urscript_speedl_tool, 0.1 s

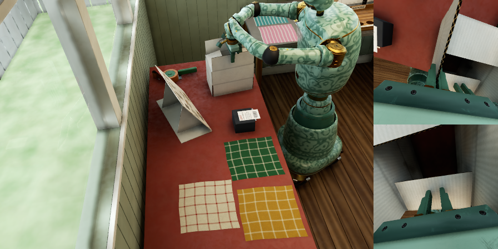R 205 1147 1763, 8 99 -13, -18 14 97, 21. L 148 1101 1638, -1 100 3, -18 -3 98, 3. Base. Camera 1353, -8 70 71, 99 11 0

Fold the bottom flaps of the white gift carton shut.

speedl(in_tool([0.001, 0.002, 0.021, -0.02, -0.04, 0.01]), a=5) # right
rq_move(207) # right
speedl(in_tool([0.000, 0.000, 0.000, 0.00, 0.00, 0.00]), a=5) # left
rq_move(255) # left
set_base([0.000, 0.000, 0.00])
